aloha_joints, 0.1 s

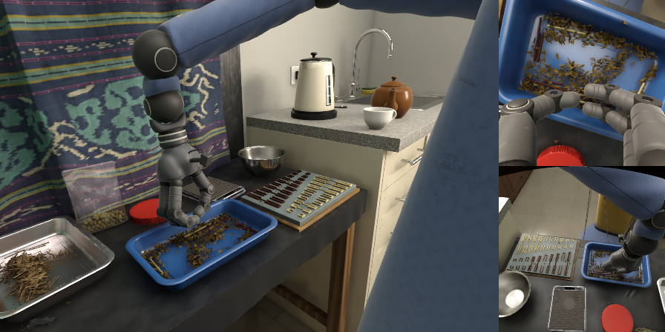R joints 105 2 -111 100 -71 20 67, 617 152 52, -15 -9 -98, -50 87 0, 4, tips 0 -14 159, 15 12 160, -15 12 160. Torso joints 565. Base. Camera 49 311 385, 83 -45 -34, -49 -87 -4
[1.834, 0.027, -1.946, 1.745, -1.241, 0.355, 1.164, 0.03, 0.000, -0.014, 0.159, 0.015, 0.012, 0.160, -0.015, 0.012, 0.160, 0.565, 0.000, 0.000, 0.000]

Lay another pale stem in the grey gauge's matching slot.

[1.834, 0.028, -1.946, 1.745, -1.241, 0.355, 1.164, 0.03, 0.000, -0.015, 0.159, 0.015, 0.012, 0.160, -0.015, 0.012, 0.160, 0.565, 0.000, 0.000, 0.000]
